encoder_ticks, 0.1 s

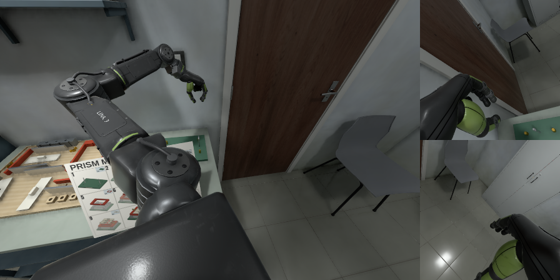R joints 128 92 -82 125 -85 97 -147, 329 -378 1211, 0 0 -100, 100 1 0, 96, tips 15 -12 123, 21 106 124, 4 106 125, -13 107 122, -28 104 102. L joints 73 121 -68 85 122 -63 -38, 254 663 1119, 8 1 -100, -100 1 -8, 22, tips 15 -28 124, 24 -65 125, 6 -65 125, -10 -40 66, -21 -39 60. Torso joints 458. Base. Head 66 43. Camera 53 76 1433, 30 67 -68, 91 -41 0
3502,3099,1111,3472,1081,3147,373,96,15,-12,123,21,106,124,4,106,125,-13,107,122,-28,104,102,2879,3419,1269,3019,3434,1330,1613,22,15,-28,124,24,-65,125,6,-65,125,-10,-40,66,-21,-39,60,458,0,0,2048,2798,2538

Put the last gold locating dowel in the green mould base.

3503,3100,1112,3473,1082,3148,373,96,15,-12,123,21,106,124,4,106,125,-13,107,122,-28,104,102,2880,3421,1269,3018,3435,1329,1611,22,15,-27,124,23,-66,126,6,-66,125,-10,-41,65,-21,-39,60,458,-2,-1,2051,2797,2538
